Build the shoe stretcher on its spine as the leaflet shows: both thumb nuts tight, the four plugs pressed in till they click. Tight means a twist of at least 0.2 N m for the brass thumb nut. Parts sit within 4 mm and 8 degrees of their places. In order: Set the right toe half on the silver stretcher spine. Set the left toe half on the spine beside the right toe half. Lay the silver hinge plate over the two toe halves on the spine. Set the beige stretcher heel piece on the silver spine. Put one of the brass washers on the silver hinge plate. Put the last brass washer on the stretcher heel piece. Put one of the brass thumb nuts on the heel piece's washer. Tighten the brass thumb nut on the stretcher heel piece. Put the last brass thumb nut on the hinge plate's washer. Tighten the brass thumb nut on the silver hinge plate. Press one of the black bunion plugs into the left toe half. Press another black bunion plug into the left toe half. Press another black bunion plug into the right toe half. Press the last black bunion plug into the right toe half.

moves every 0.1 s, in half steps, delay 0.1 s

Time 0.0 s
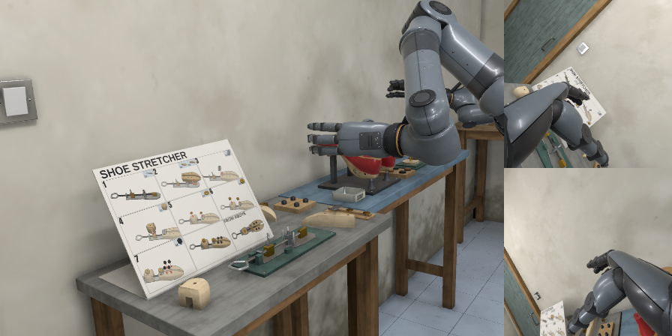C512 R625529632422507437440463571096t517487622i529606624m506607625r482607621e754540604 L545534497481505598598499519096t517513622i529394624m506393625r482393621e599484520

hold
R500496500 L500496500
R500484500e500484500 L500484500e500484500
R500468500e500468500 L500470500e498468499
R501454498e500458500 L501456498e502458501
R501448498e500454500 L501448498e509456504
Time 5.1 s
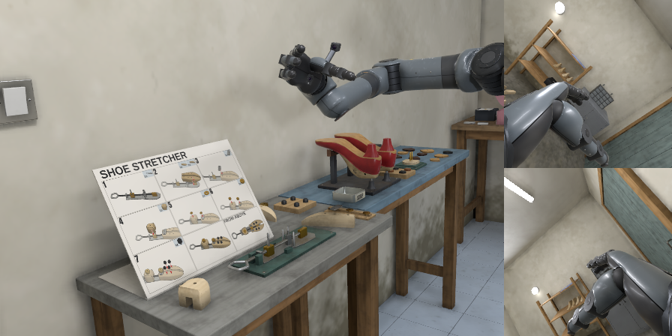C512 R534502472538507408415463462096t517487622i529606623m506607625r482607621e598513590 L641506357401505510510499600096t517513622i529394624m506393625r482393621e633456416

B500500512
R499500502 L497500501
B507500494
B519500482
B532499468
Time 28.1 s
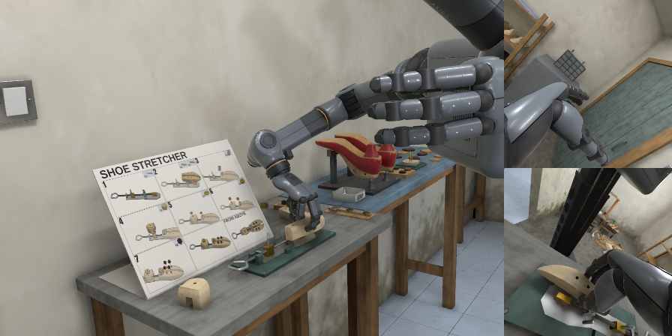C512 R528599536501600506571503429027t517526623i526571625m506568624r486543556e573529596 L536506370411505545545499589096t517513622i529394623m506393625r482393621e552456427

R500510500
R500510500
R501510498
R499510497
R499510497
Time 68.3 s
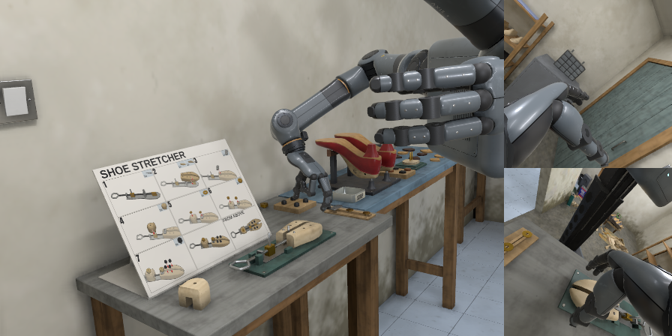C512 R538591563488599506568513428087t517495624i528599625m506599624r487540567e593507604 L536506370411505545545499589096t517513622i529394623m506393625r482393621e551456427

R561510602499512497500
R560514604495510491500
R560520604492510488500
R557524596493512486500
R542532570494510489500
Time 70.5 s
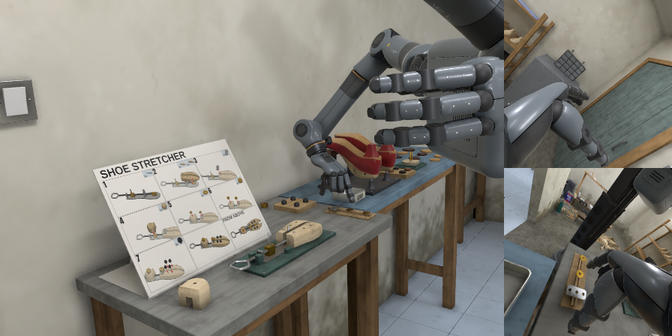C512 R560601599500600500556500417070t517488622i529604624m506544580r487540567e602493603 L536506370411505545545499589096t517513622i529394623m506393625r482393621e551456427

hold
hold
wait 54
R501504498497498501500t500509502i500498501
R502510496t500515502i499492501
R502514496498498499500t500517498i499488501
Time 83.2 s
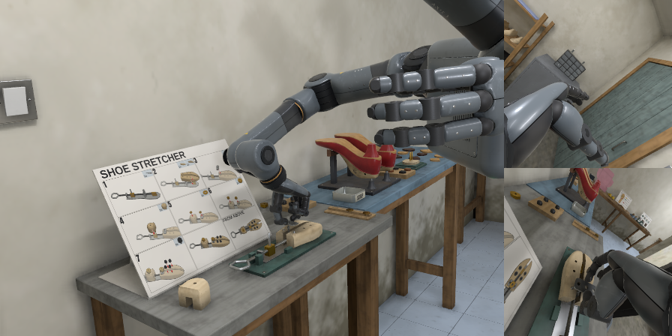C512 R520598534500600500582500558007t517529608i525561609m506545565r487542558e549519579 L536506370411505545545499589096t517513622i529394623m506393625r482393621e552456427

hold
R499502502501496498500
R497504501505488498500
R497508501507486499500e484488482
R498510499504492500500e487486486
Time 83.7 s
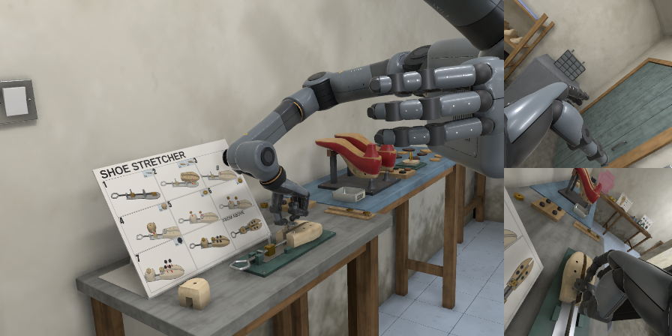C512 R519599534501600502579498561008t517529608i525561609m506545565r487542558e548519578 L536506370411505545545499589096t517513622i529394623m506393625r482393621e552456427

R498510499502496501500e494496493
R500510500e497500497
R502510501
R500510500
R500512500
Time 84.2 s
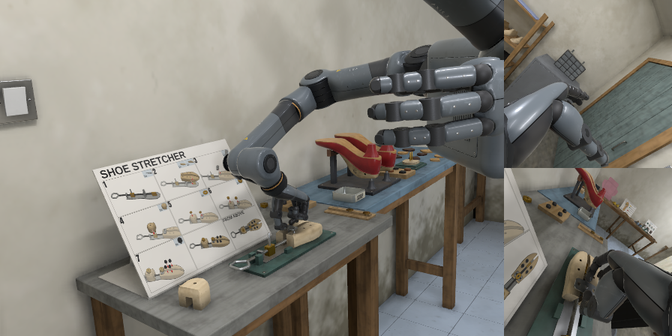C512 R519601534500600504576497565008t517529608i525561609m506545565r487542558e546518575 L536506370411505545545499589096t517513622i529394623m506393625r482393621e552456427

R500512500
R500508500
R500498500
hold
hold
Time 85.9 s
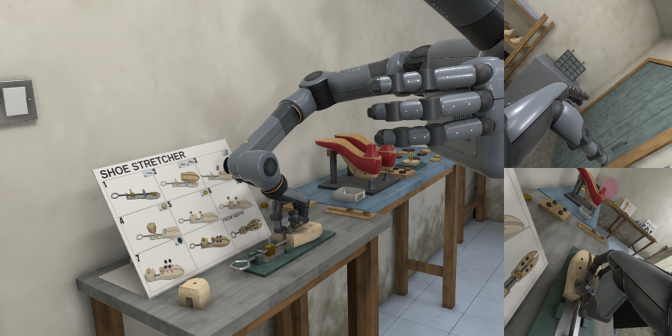C512 R519603534501600504576497564013t517526607i526566609m506544570r487541562e546518575 L536506370411505545545499589096t517513622i529394623m506393625r482393621e552456427

hold
R500496500r500500502
R500484500m500500501
R500472500500498500500m500500501r500500501
R502464501499492502500
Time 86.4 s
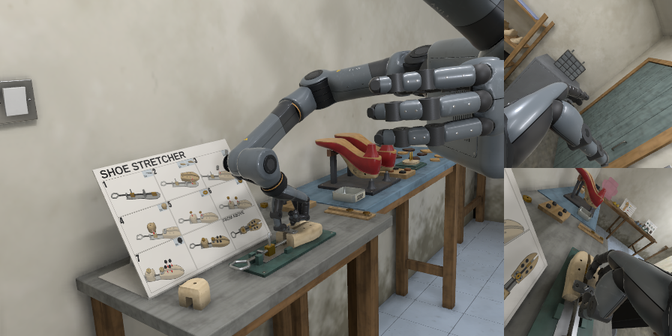C512 R519601534500600504576497565013t517526607i526567609m506544574r487540566e546518575 L536506370411505545545499589096t517513622i529394623m506393625r482393621e552456427

R500462500498486504500
R498468495498482506500
R493476491498480506500
R481478474499470508500
R466480457499460513500
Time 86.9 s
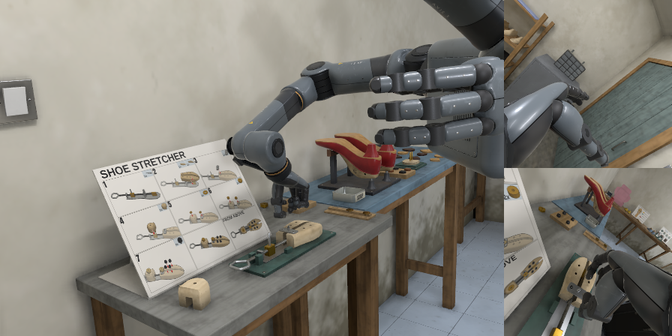C512 R518592533495600502565502576013t517526607i526567609m506544575r487540567e547512577 L536506370411505545545499589096t517513622i529394623m506393625r482393621e552456427

R453486438500450515500
R443490425501442518500
R439490419503440519500
R435492418503438519500
R433494417507438514500
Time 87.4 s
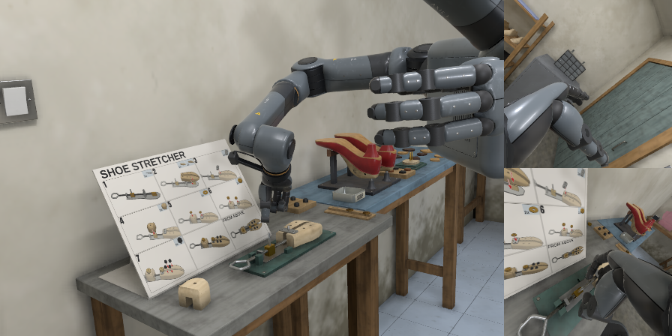C512 R502589514481598496518507598013t517526607i526567609m506544575r487540567e539509565 L536506370411505545545499589096t517513622i529394623m506393625r482393621e552456427

R432496414509438510500
R429498413509438504500
R428502415512438498500
R430504415510438491500
R431506418510438487500
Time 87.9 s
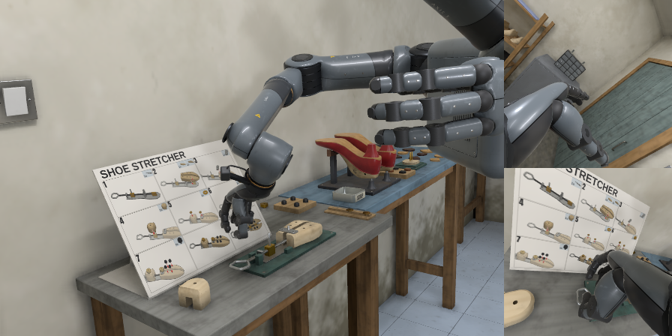C512 R483589490482598493460499592013t517526607i526567609m506544575r487540567e532507546 L536506370411505545545499589096t517513622i529394623m506393625r482393621e552456427

R432508421509438484500
R433510423505440483500
R443514436503446484500
R457522453500454485500
R472524473498466488500
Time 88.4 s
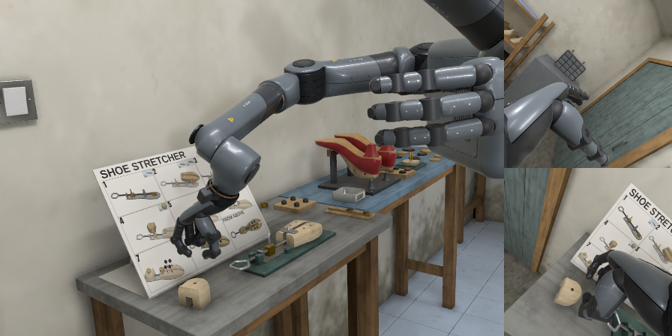C512 R467592470502600496419504558013t517526607i526567609m506544575r487540567e531510530 L536506370411505545545499589096t517513622i529394623m506393625r482393621e552456427

R488522488499478493500
R495514496499488497500
hold
hold
hold
hold
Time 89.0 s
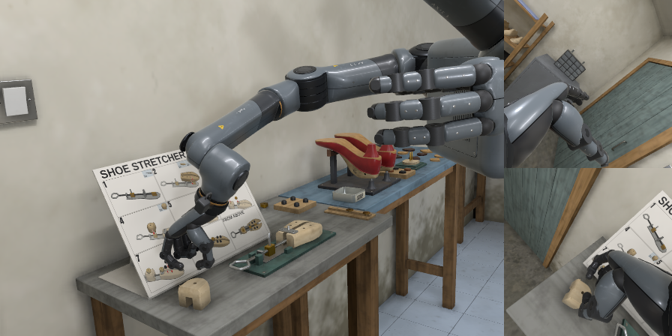C512 R464596468508600497411508545013t517526607i526567609m506544575r487540567e531514526 L536506370411505545545499589096t517513622i529394623m506393625r482393621e552456427

Rt501499501i500502502m500500501
Rt500494508i501509510m500501512
Rt500480515i502524516m500515534
Rt500470514i503532512m500537546
Rt500470507i502527505m500558537
Rt500480500m500545517
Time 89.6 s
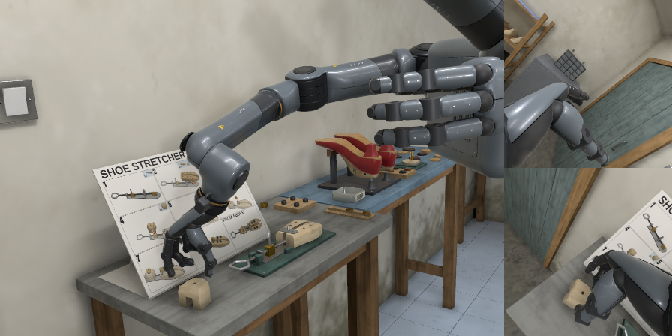C512 R464596468508600496411508546062t517502623i528596625m506565616r487540567e531514527 L536506370411505545545499589096t517513622i529394623m506393625r482393621e552456427

Ri501506499m500528502
Rt500496499m500512499
R500500500
Rm500504500
Ri500501500
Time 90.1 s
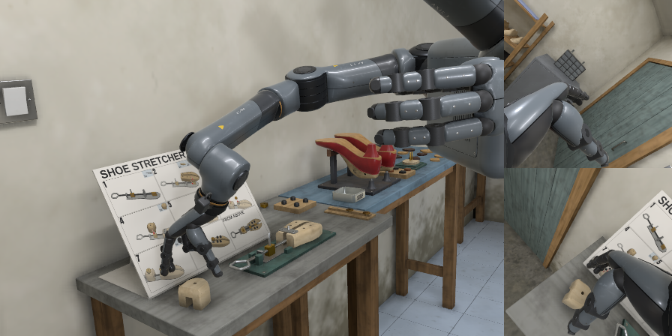C512 R464596468508600496411508546096t516487622i529606624m506607625r487540567e531514527 L536506370411505545545499589096t517513622i529394623m506393625r482393621e552456427

hold
R500506500t500505502i499491502m500495500
R500518500t500510502i499488502m500489500
R500530500501498498500t500511502i499489501m500488500
R501538498t500507500i500494498m500489500
R500540500t500503500m500495500
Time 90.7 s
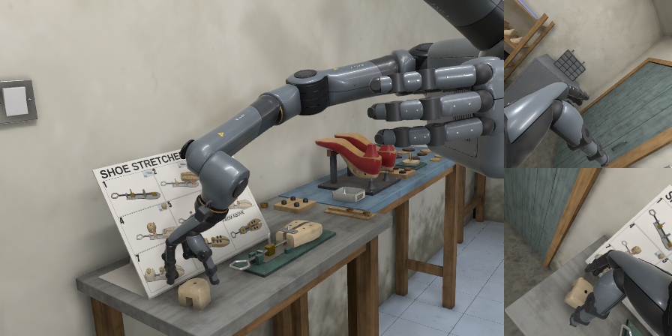C512 R464600468509600497411509545080t517497624i528592627m506596625r487540567e531516525 L536506370411505545545499589096t517513622i529394623m506393625r482393621e552456427

R500538500t500503500i500503499m500496500
R500530500t500501500i500501500m500499500
R500512500500500500500t500507501i500497501m500496500r500500499
Rt500501500i500499500m500499500r500500501
Rt500504500i500499500m500498500r500501500
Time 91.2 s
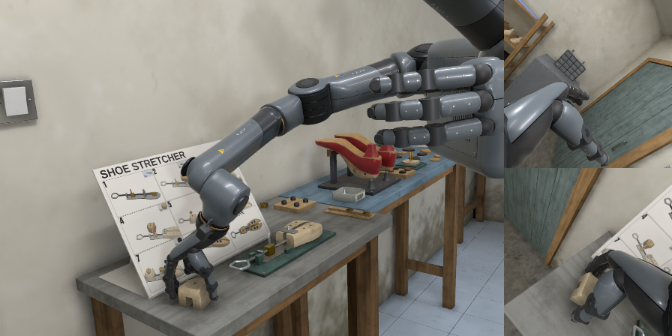C512 R464608468509600497411509545071t517502624i528590625m506590625r487540566e532521522 L536506370411505545545499589096t517513622i529394623m506393625r482393621e552456427

Rt500510500i500497500m500495499r500500498
Rt500501500i500498500m500495500r500500499
R500500500t500505499i499493499m500491500r500500501
Rt500507499i499491499m500488500
Ri499490499m500489500r500500501
Rt500510500m500495500
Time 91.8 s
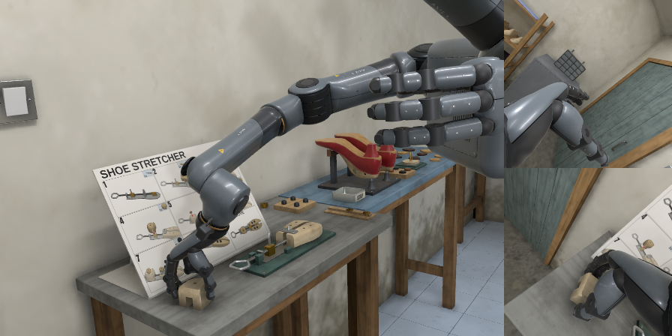C512 R464607468509600497411509545056t517510624i527583625m506581625r487540567e532521522 L536506370411505545545499589096t517513622i529394623m506393625r482393621e552456427

Rt500498500i500495500m500501500
Rt500508500i500497500m500495499r500500499
Rt501519497i499492499m500489497r500500497
Rt502531494i499488498m500485496
Ri499487498r500500497
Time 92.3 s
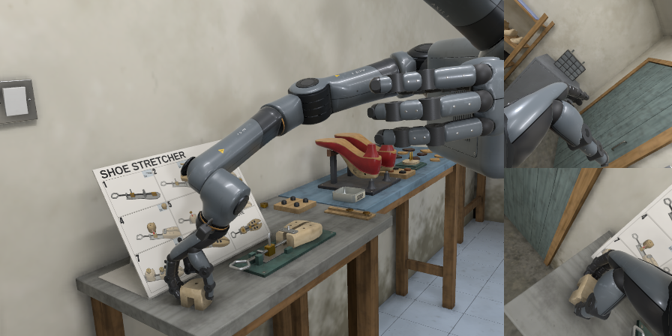C512 R464607467509600497411509545050t517512624i526578624m506578625r487540566e532521522 L536506370411505545545499589096t517513622i529394623m506393625r482393621e552456427

Rt502530494i499485498m500484496r500500497
Rt503530494r500500497
Rr500500497
hold
R500486500500504500500r500500497
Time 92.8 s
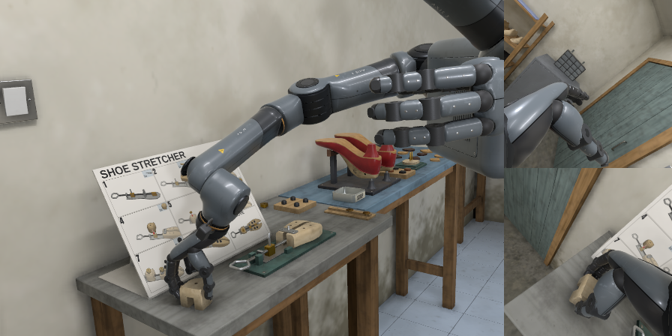C512 R464607467509600497411509545048t516513624i526578625m506577625r487540561e532521522 L536506370411505545545499589096t517513622i529394623m506393625r482393621e552456427

R500460500500512500500
R500442500501526503500
R504440500502540505500r500501498
R504444500501552507500
R506446502501558507500
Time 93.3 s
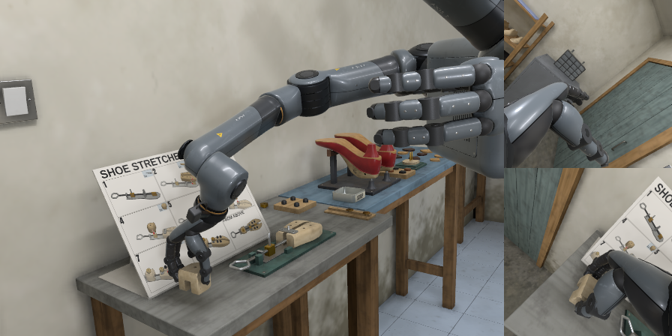C512 R464597468506600496421507561048t516513624i526578625m506577625r487541558e532515521 L536506370411505545545499589096t517513622i529394623m506393625r482393621e552456427

R509452508499562506500r500502499
R513460514499562506500
R520468524499562506500
R526476531498562506500
R528482536495562507500
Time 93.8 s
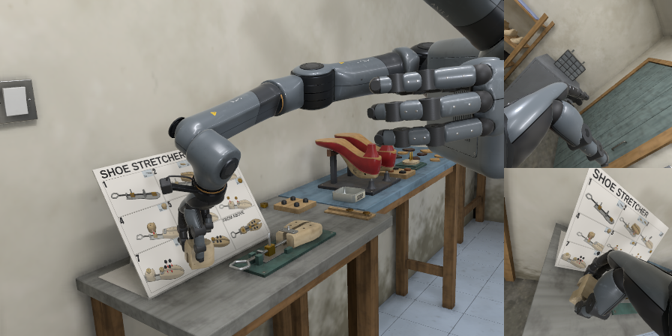C512 R467585471496600495467503594048t516513624i526578625m506577625r486543556e533512514 L536506370411505545545499589096t517513622i529394623m506393625r482393621e552456427

R533490540493562506500
R535494545491562505500
R536496548491562505500
R538496549490562502500
R539496547490562502500
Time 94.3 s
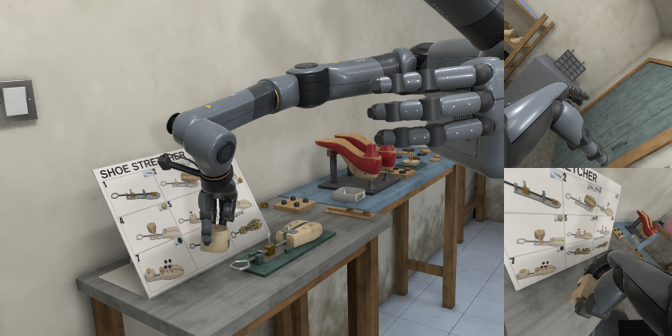C512 R475582482485599494524510597048t516513624i526578625m506577625r486543556e531512524 L536506370411505545545499589096t517513622i529394623m506393625r482393621e552456427

R539498547491562501500e500496561
R539500547489562500500e500492561
R537500546488562497500e505502565
R536502548489562495500
R536502548490562493500
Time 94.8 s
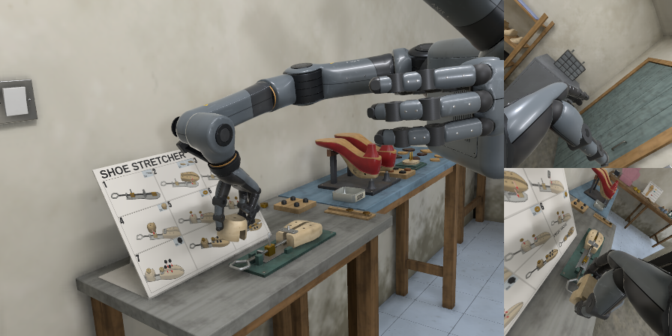C512 R486581494480598495573518566048t516513624i526578625m506577625r486543556e531512541 L536506370411505545545499589096t517513622i529394623m506393625r482393621e552456427

R536504548490562493500
R536504548492562492500
R537504546493562491500
R535506545493562491500
R535506545495562491500t504530494
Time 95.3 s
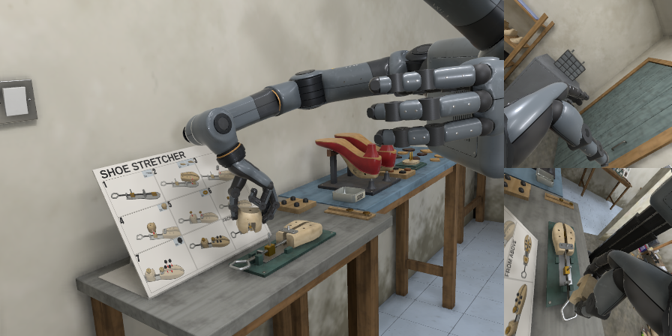C512 R496582507483599498598517513048t516513624i526578625m506577625r486543556e537517561 L536506370411505545545499589096t517513622i529394623m506393625r482393621e552456427

R533508545497562492500
R530510541497562492500
R526514535497558492500
R521518527498552495500
R513520516500542496500
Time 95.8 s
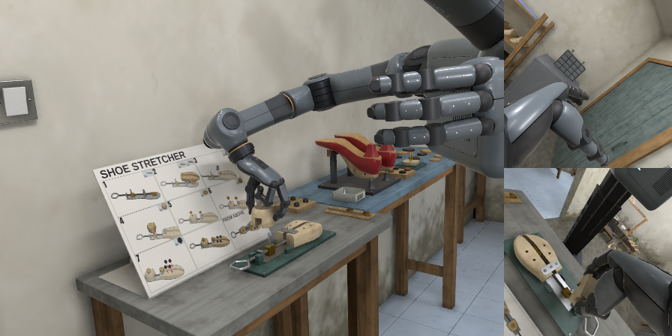C512 R505584518490599504589510456048t517513624i526578625m506577625r486543556e549520578 L536506370411505545545499589096t517513622i529394623m506393625r482393621e552456427

R507518509501530498500e519516517
R501512503500518500500e513512510
hold
R500500500
hold
